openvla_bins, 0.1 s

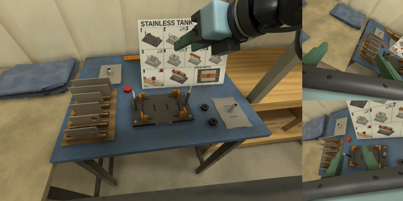R 88 -133 320, -44 -3 90, 89 -13 43, 44. L -401 67 19, -23 -21 95, 92 -37 14, 110. Base. Head -5 50. Camera 465, 0 -64 -77

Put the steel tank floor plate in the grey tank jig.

137 133 135 128 139 137 101 128 128 128 128 128 128 255 128 128 128 128 128
